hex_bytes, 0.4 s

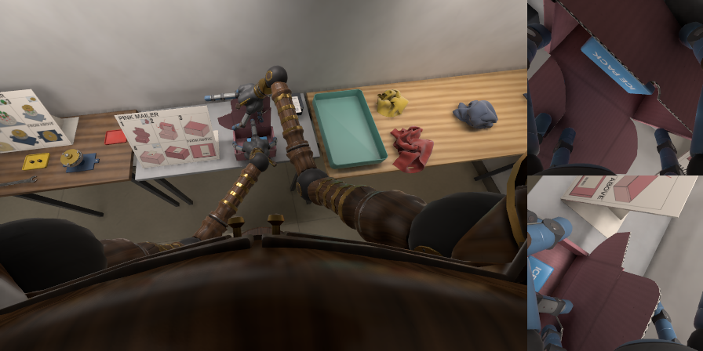R -133 790 631, -64 77 7, -3 -12 99, 139, tips 0 -80 179, 146 0 158, 0 79 179, -145 -2 158. L -45 945 564, -10 67 74, 9 75 -66, 190, tips 0 105 179, 105 -1 179, 0 -105 179, -106 -1 179. Base. Camera 1043, 0 93 37, 100 0 0

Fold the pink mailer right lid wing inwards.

81D89E83780E80E7D14958008008008008008008008008008238148147FC7FF80480080080006E8008008007FC80C7FD80080080080E810804800800800
